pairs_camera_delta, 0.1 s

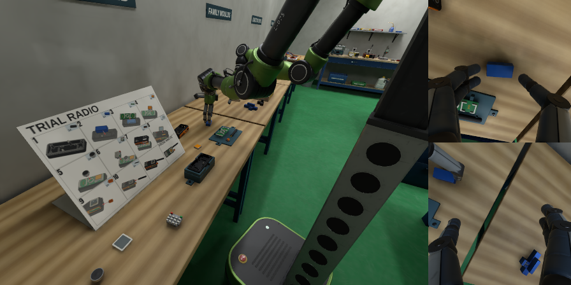R 80 -282 1119, -41 67 62, -11 -71 70, 126, tips 0 -75 146, 12 74 147, -12 74 147. L -28 -139 1055, -6 85 52, 20 -50 84, 61, tips 0 40 146, 12 -39 147, -12 -39 147. Base. Camera 478, 6 -85 -52

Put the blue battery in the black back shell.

R: position x=+0 y=+0 z=+0 | L: position x=-2 y=+16 z=+10 rotation rx=+0.1 ry=-0.1 rz=+0.0 grip=+1 thumb thumb_x=+0 thumb_y=+0 thumb_z=+0 | base forward=+0 left=+0 turn_left=+0.0
